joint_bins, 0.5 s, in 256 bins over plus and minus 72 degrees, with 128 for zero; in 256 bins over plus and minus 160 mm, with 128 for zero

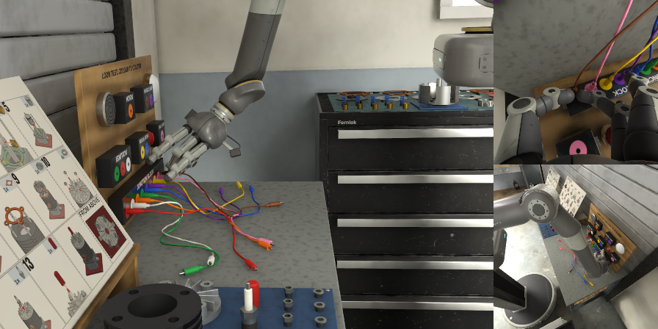R joints 12 68 -14 87 -61 -51 -4, 760 -119 66, 61 36 -71, -10 92 38, 3, tips 0 -15 159, 30 94 176, 0 11 161, -30 94 176. Torso joints 900. Base. Camera 274 1131 411, 22 -94 -24, -97 -22 -3

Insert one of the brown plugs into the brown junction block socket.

128 128 128 127 128 128 129 0 128 128 128 128 128 128 128 128 128 128 128 128 128 128 128 128
